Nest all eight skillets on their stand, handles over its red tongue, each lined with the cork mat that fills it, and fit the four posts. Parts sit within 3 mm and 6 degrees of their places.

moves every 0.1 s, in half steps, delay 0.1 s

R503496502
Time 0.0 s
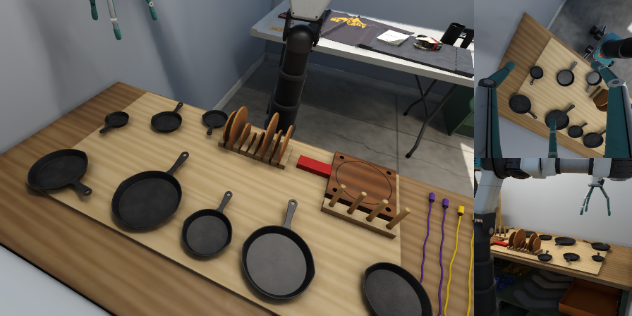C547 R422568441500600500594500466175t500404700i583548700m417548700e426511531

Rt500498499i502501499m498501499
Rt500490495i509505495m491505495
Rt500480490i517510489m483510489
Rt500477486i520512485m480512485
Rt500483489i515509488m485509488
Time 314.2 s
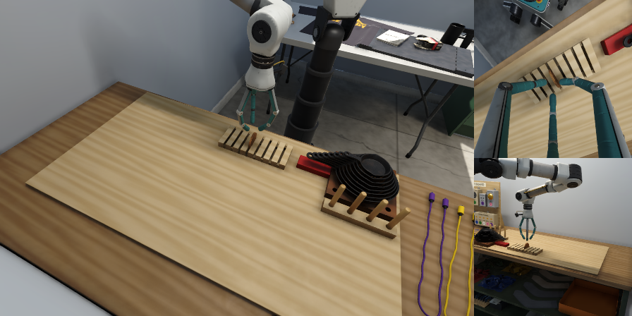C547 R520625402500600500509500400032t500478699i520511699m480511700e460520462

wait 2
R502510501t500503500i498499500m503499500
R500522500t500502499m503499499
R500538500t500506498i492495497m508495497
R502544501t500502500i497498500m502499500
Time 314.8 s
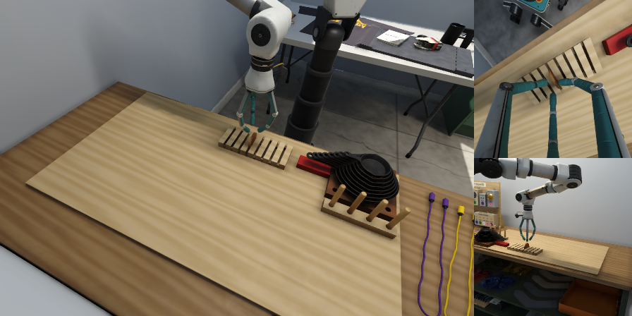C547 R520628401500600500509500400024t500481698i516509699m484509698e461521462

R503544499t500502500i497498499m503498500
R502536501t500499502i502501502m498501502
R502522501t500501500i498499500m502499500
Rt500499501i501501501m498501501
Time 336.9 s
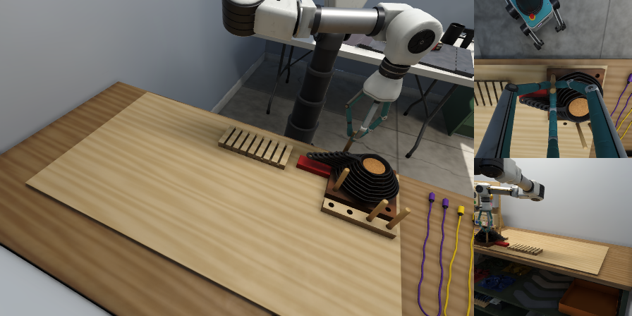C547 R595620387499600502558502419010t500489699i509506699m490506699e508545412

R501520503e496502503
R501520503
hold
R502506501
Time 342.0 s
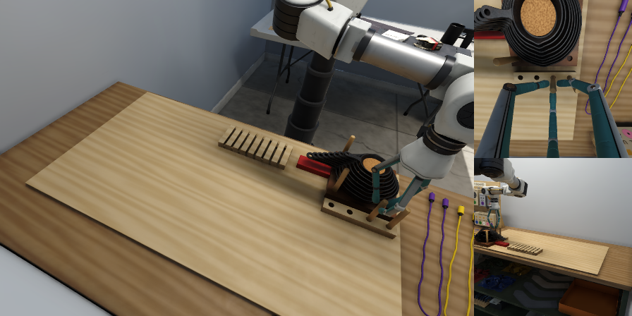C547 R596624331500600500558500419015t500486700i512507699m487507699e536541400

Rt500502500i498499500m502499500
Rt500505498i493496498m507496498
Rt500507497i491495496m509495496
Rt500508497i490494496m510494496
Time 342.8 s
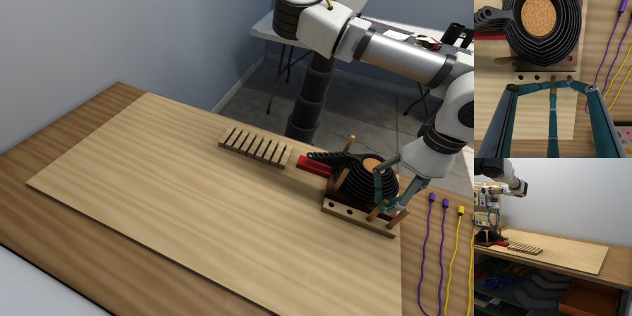C547 R596621331500600500558500419009t500490699i510506699m490506699e535540400

R509400512
R519388527
R534390546
R552402568
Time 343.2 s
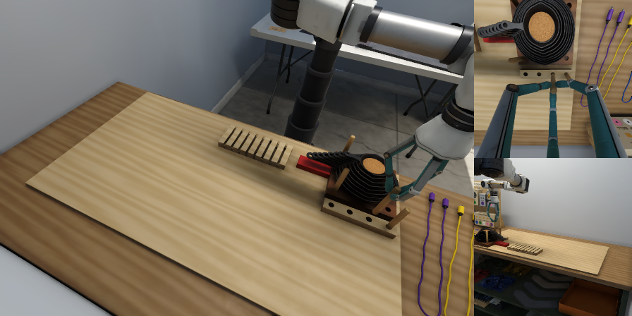C547 R598607333500600500558500419009t500490699i510506699m490506699e532533399

R563426585
R574448598e504488497
R579468605e511496497
R582484607e520506497
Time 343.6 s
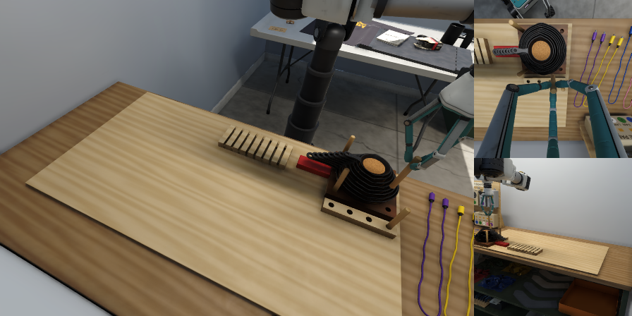C547 R608596346500600499558500419009t500490699i510506699m490506699e533530398

R582502607e523516499
R581518606e530520499
R574540598e531532501
R562564582e527542506
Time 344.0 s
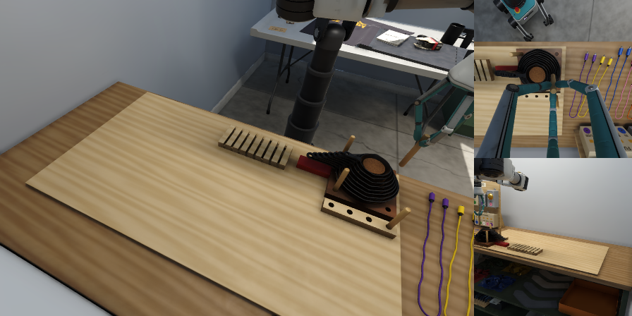C547 R621596363500600499558500419009t500490699i510506699m490506699e537533398

R545576559
R526574535503500499500
R514554517
R504532509
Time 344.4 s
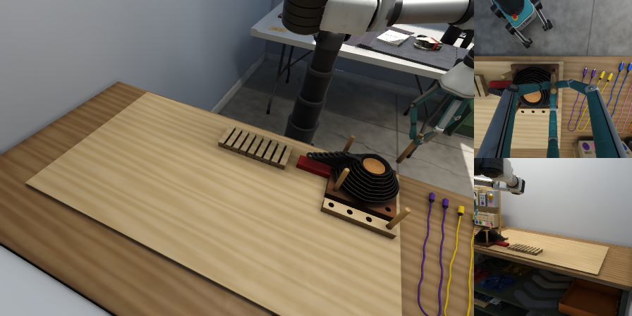C547 R628608372500600500558501419009t500490699i510506699m490506699e541540399

hold
R501502503
R501498503498500499500
hold
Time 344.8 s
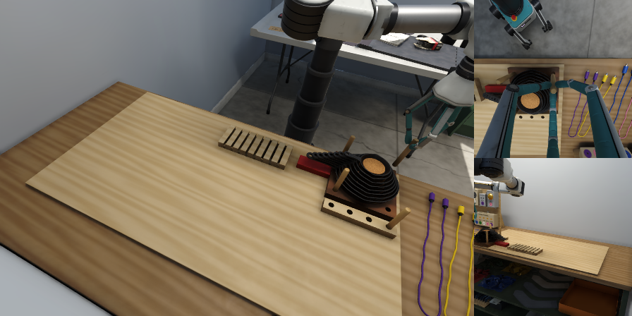C547 R628611372500600501558501419009t500490699i510506699m490506699e540541399

R501498503
hold
hold
R502512501
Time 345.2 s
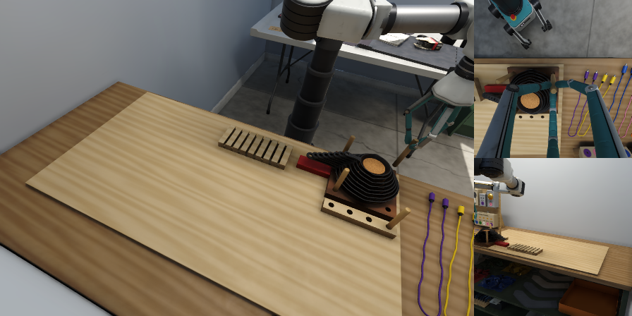C547 R628611372500600500558500419009t500490699i510506699m490506699e540541400

R500526500
R500538500499500497500
R500540500
R501536503
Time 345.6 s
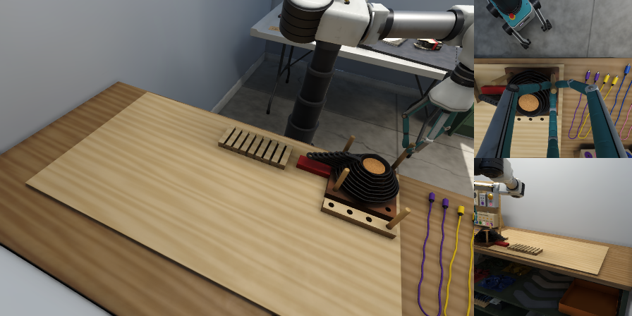C547 R628617372501600500558499419009t500490699i510506699m490506699e540543400

R501530503
R501524503
R501522503
R501520503
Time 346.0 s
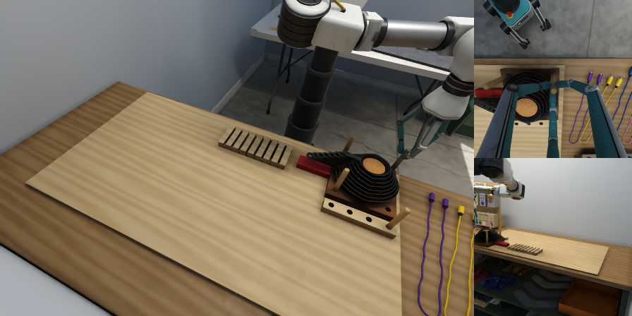C547 R628621372502600500558499419009t500490699i510506699m490506699e540546401

R501518503
R503512504
hold
hold
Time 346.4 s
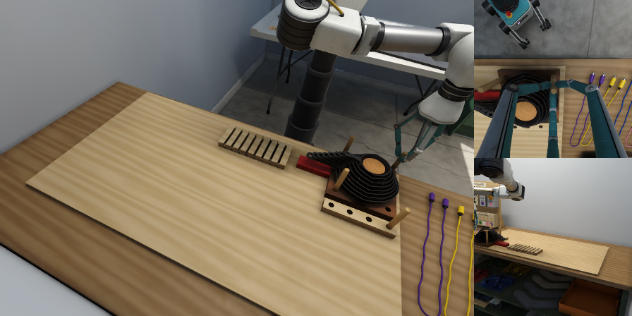C547 R628623372502600500558499419009t500490699i510506699m490506699e540547402

Rt500505498i490496496m510495496
hold
hold
Rt500503499i495497498m505497498
R502496501t500501500i500500501m500500501
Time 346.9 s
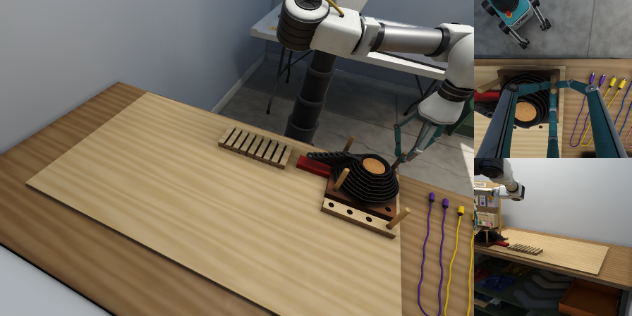C547 R628623372502600500558499419010t500490699i510506699m490506699e540547402

R502494501t500499500i501500500m499501500
R502492501t500498500i501501500m499501500
R501484503t500498500i502501499m498501499
R501474503t500497500i502501500m498501500
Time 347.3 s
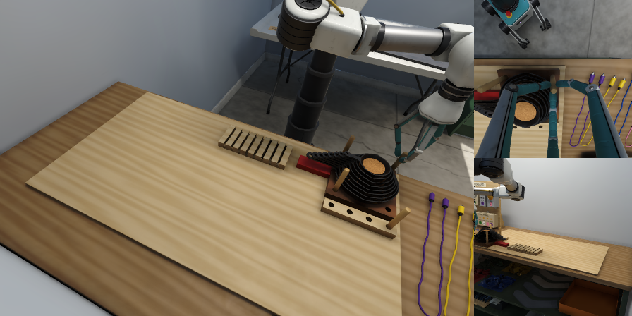C547 R628623372502600500558499419014t500488699i512507700m488507700e540547402

R501460503t500491500i507504500m493504500
R500454500t500491500
R494460485i505503500
R486474467i502501500
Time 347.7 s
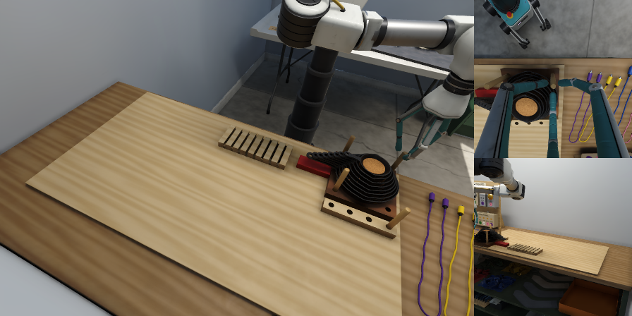C547 R628617372502600500558499419030t500479699i518511699m482511699e539544401

R473482437e498476492
R463486413501500503500e498472492
R455486395e503470490
R449486385
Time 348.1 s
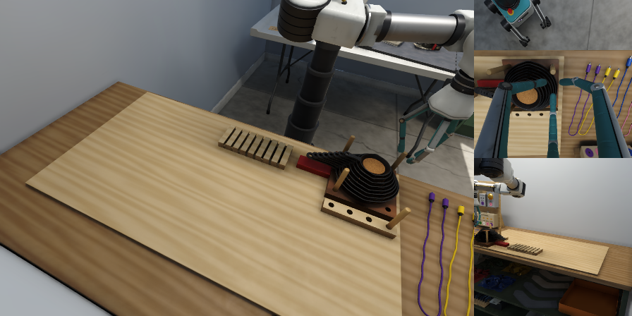C547 R623614361501600500558500419032t500478699i519511699m481511700e539540400

R448486380
R448488380
R450490381
R452496389499500502500
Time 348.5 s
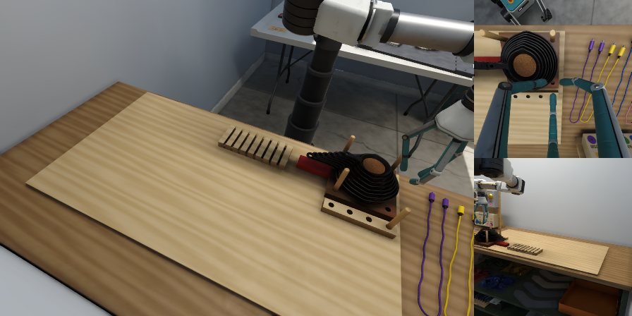C547 R614613341501600501558500419032t500478699i519511699m481511700e542537398

R461504410
R471510436
R484510463
hold
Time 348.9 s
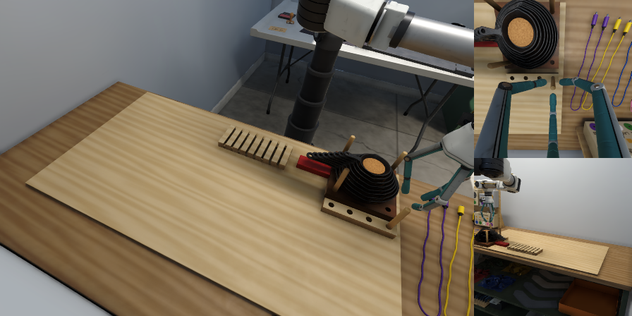C547 R608614327500600501558501419032t500478699i519511699m481511700e549535397

hold
hold
hold
hold
hold
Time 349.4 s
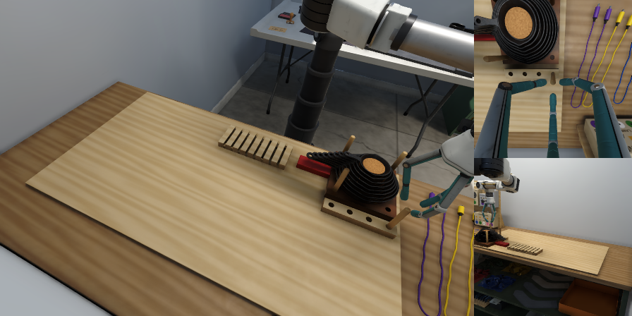C547 R607614325500600500558500419032t500478699i519511699m481511700e550535397

hold
R502508505t500502500i498498500m502498500
R502520505i497498499m503498499
R502536505t500506498i492495497m509495497
R503542504t500499500i500500501m501500500e513514505
R503542504t500503500i497498500m503498500
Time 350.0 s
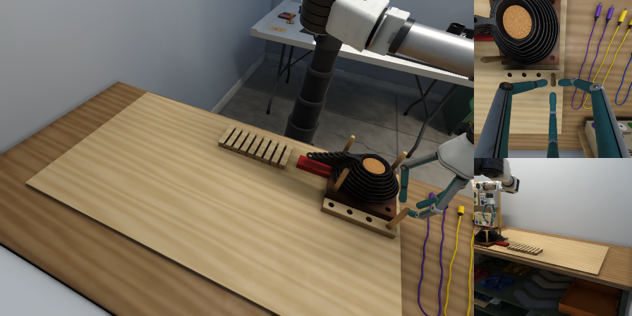C547 R607618326500600501558501419020t500482698i514508698m487508698e550537398

R501534503t500499502i502501502m497502502
R503522504t500502500i497498499m503499500
Rt500499500i502501500m498501500
Rm498501500
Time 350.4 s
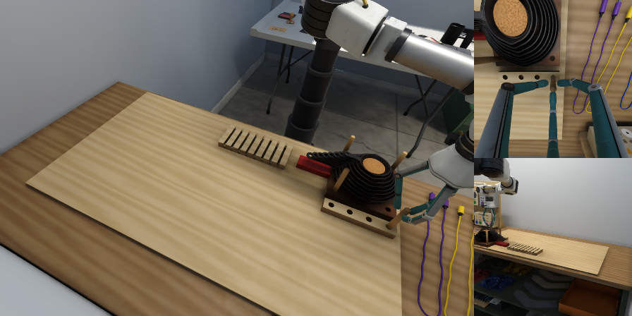C547 R607624326500600501558501419020t500482699i514508699m487508699e552539398

hold
hold
hold
Rt500504500i496498500m503498500
Ri492496500
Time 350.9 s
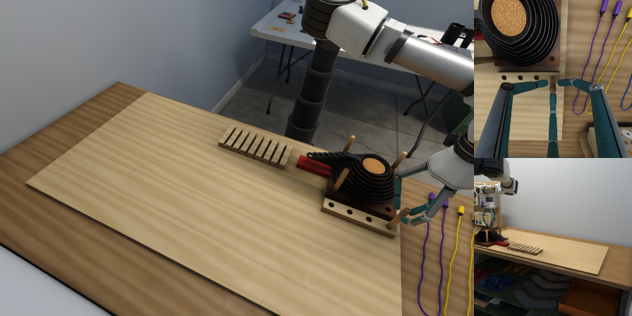C547 R607624326500600500558500419022t500482699i515509699m485509699e552539398

Rt500504500i497498500m503498500
Rt500504500i497498500m503498500
Rt500504500i498499500m503498500
Rt500504500m503498500
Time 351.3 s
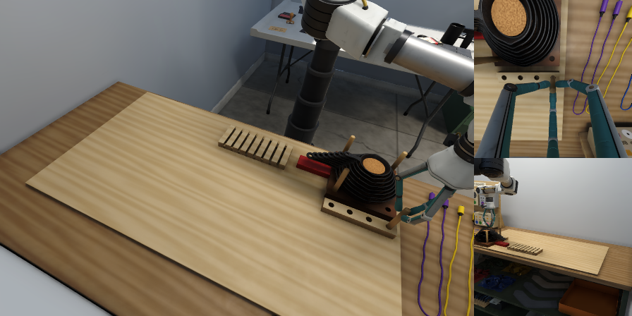C547 R607624326500600500558500419012t500488700i510506699m489507699e552539398

Rt500502499i498499499m502499499
Rt500505498i493495497m508496497
R501490503t500506498i492495497m508495497
R501476503t500506498i492495497m508495497
R503460511
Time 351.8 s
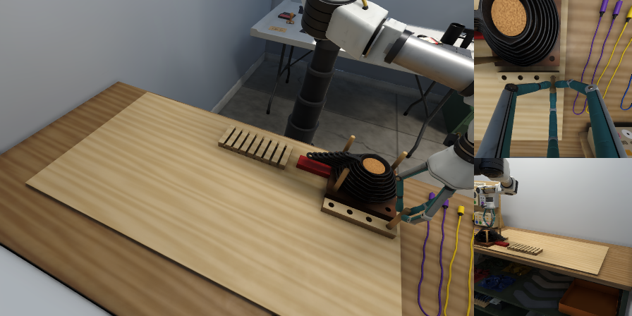C547 R607623326500600500558500419010t500489699i509505699m490506699e551539398

R508448523i492496497
R516444541
R523446561
R528452568
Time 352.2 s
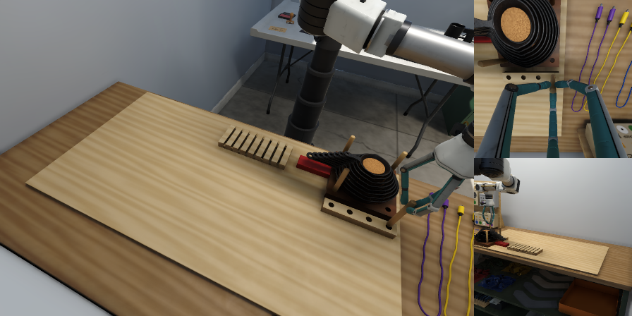C547 R609615330500600500558500419010t500489699i509505699m490506699e546536398

R525462562
R519474545500500500500
R511486526
hold
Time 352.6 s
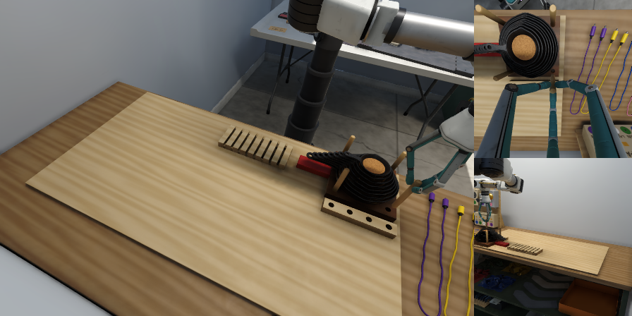C547 R612611338500600500558500419010t500489699i509505699m490506699e542536398

hold
hold
hold
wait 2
R503510504
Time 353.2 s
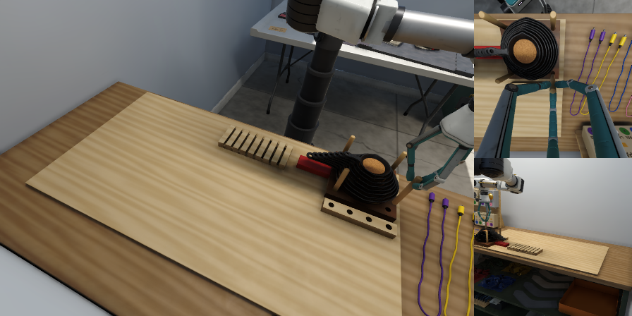C547 R613611339500600500558500419010t500489699i509505699m490506699e542536398

R503524504e503508502
R503538504e505512503
R501540503
R500536504
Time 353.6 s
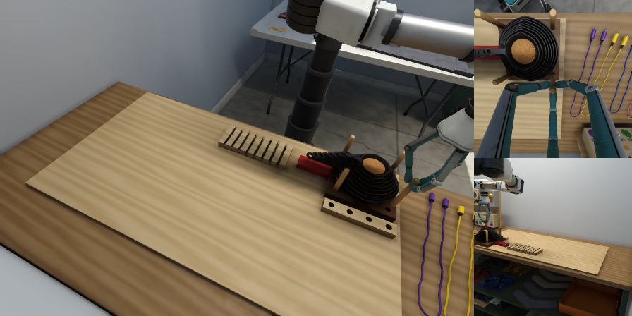C547 R613615339500600500558500419010t500489699i509505699m490506699e542538398

R501528503498500499500
R501522503
R501520503
R503520504
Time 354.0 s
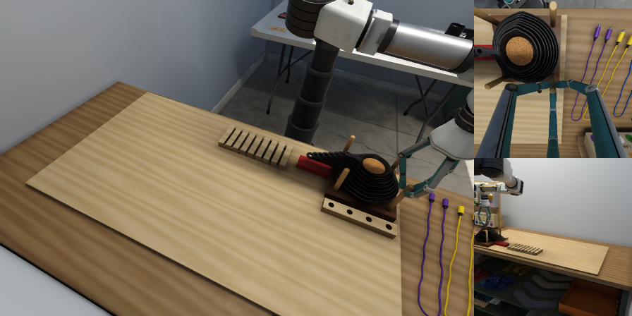C547 R613620339500600500558500419010t500489699i509505699m490506699e543540399

R503520504
R503514504
hold
hold
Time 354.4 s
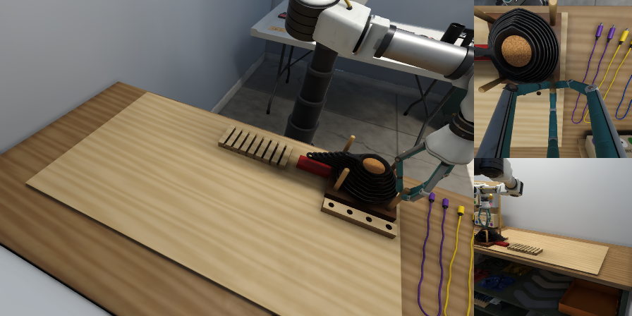C547 R613623339500600500558500419010t500489699i509505699m490506699e543541399

hold
R501496503t500504499i494496498m506496498
R501494503t500501499i498499499m502499499
Rt500499500i501500500m499500500
R502490501t500499500i501501500m499501500
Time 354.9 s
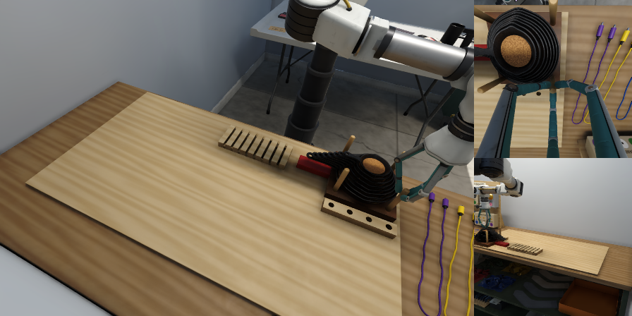C547 R613623339500600500558499419011t500488699i510506699m489507699e543541399

R501484503t500498500i502501500m498501500
R501474503t500498500i502501500m498501500
R503462504t500494500i505503500m495503500
R503450504t500489500i510506500m491505500
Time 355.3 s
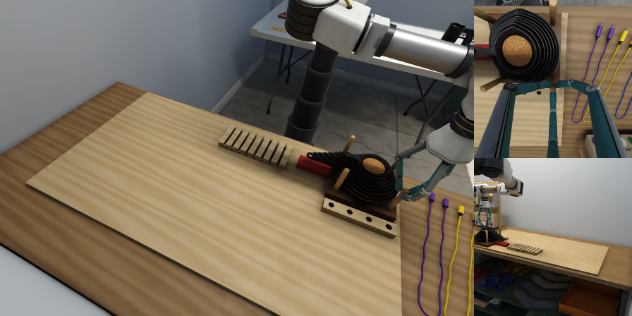C547 R613621339500600500558499419016t500485699i512507699m487508699e542540399

R503442504t500485500i514508500m487507500
R500434504t500483500i515509500m485509500
R491414511t500483500i515509500m484509500e479460493
R481396522t500483500i515509500m485509500e464452494
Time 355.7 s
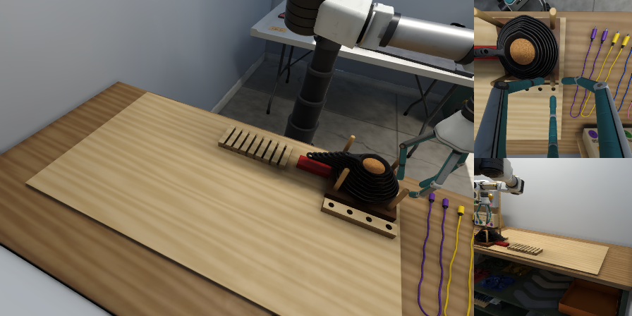C547 R613612339501600499558499419055t500466699i529517699m471517699e541536398

R465384538t500485500i514508500m487507500e441450499
R450386557e426456505
R434400573e407464515
R421414584e395470524
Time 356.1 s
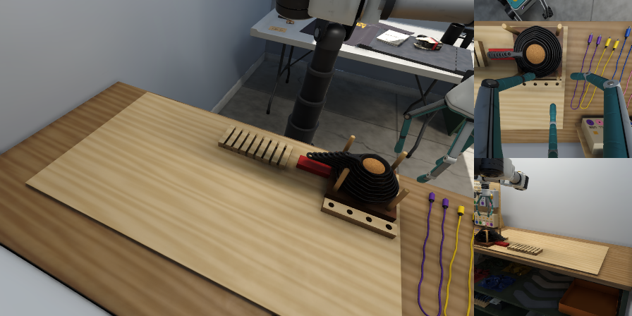C547 R607594345501600499558499419090t500448699i544526699m456525699e529528399

R416428590
R418438590
R430450578
R448462560
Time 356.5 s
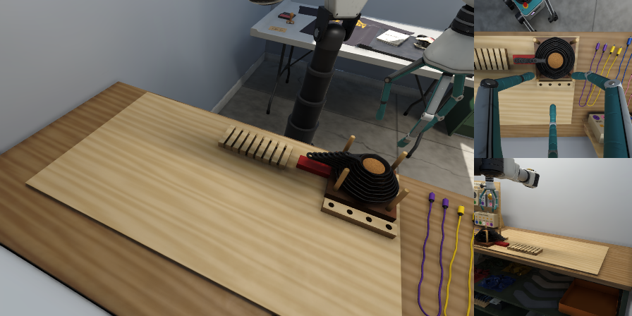C547 R594583359501600499558498419091t500448699i545526699m455525699e512525404

R470476538
hold
R498494508
hold
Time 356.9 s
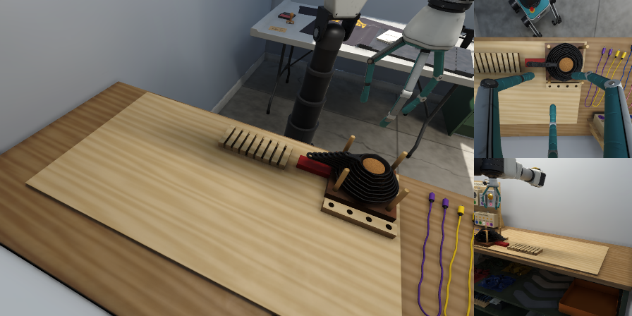C547 R588579365501600499558499419091t500448699i545526699m455525699e508524406

hold
hold
hold
hold
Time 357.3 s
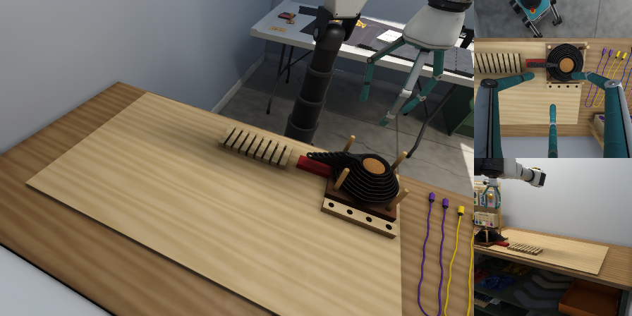C547 R588579365501600500558499419091t500448699i545526699m455525699e508524406

hold
hold
hold
hold
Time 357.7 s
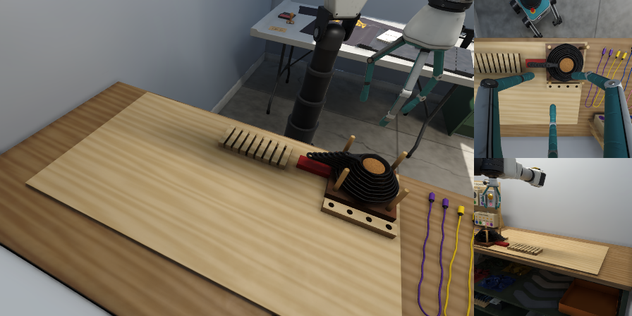C547 R588579365500600500558499419091t500448699i545526699m455525699e508524406

done
